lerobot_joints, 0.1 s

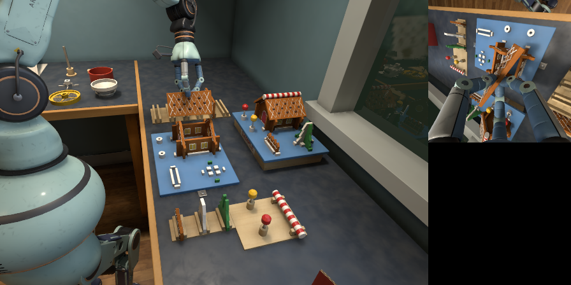R joints 39 18 105 -21 67 -31, 234 -336 187, -47 -17 -87, 88 1 -47, 4, tips 0 -14 146, 4 5 145, -8 5 144. Torso joints 240. Base. Camera -493 -479 532, 81 6 -58, 11 -99 5
{"j1.pos": 39.3, "j2.pos": 18.5, "j3.pos": 104.9, "j4.pos": -21.0, "j5.pos": 66.6, "j6.pos": -31.3, "grip.pos": 3, "thumb_x.pos": 0.0, "thumb_y.pos": -14.3, "thumb_z.pos": 145.6, "index_x.pos": 3.9, "index_y.pos": 4.7, "index_z.pos": 145.2, "middle_x.pos": -7.7, "middle_y.pos": 4.7, "middle_z.pos": 144.1, "t1.pos": 239.6, "forward.pos": 0.0, "left.pos": 0.0, "turn_left.pos": 0.0}

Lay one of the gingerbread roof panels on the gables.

{"j1.pos": 42.0, "j2.pos": 20.2, "j3.pos": 107.8, "j4.pos": -28.6, "j5.pos": 65.3, "j6.pos": -43.8, "grip.pos": 0, "thumb_x.pos": 0.0, "thumb_y.pos": -2.6, "thumb_z.pos": 139.6, "index_x.pos": -9.1, "index_y.pos": -5.2, "index_z.pos": 135.3, "middle_x.pos": 3.4, "middle_y.pos": -2.3, "middle_z.pos": 137.2, "t1.pos": 239.6, "forward.pos": 0.1, "left.pos": 0.0, "turn_left.pos": 0.0}
